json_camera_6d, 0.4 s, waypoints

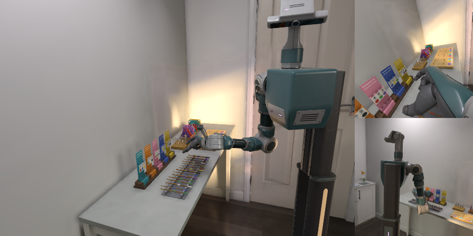R 49 161 1224, -77 50 40, 21 -39 90, 50, tips 15 2 125, 15 89 124, 6 44 74, -10 40 66, -21 39 59. Base. Camera 625, -5 -96 -26
{"arm": {"position": [0.049, 0.161, 1.224], "rotation": [-0.602, -0.774, -0.197, 0.212, -0.392, 0.895], "gripper": 0.050, "thumb": [0.015, 0.002, 0.125], "index": [0.015, 0.089, 0.124], "middle": [0.006, 0.044, 0.074], "ring": [-0.010, 0.040, 0.066], "little": [-0.021, 0.039, 0.059]}, "base": [0.000, 0.000, 0.000]}

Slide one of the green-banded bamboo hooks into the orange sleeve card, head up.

{"arm": {"position": [0.028, 0.175, 1.169], "rotation": [-0.705, -0.439, -0.557, -0.277, -0.552, 0.786], "gripper": 0.028, "thumb": [0.016, 0.017, 0.107], "index": [0.017, 0.072, 0.108], "middle": [0.006, 0.044, 0.074], "ring": [-0.010, 0.040, 0.066], "little": [-0.022, 0.039, 0.059]}, "base": [0.001, 0.000, 0.000]}
